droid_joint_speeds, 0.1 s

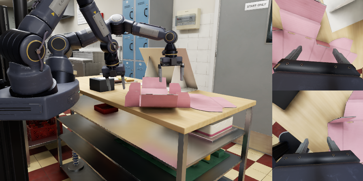R joints -61 56 -18 105 12 21 132, 356 153 898, 14 24 -96, 99 -8 13, 65. L joints 8 62 29 53 -46 74 -61, 652 183 937, 4 -2 -100, 99 13 4, 109. Torso joints 549. Base. Camera 400 -917 1103, 5 98 -20, 100 -5 1

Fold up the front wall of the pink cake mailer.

[-0.06, 0.04, -0.03, -0.02, 0.04, -0.03, 0.08, 0.41, -0.04, 0.06, -0.01, -0.14, -0.01, 0.09, -0.15, 0.01, -0.001, 0.000, 0.000, 0.00]
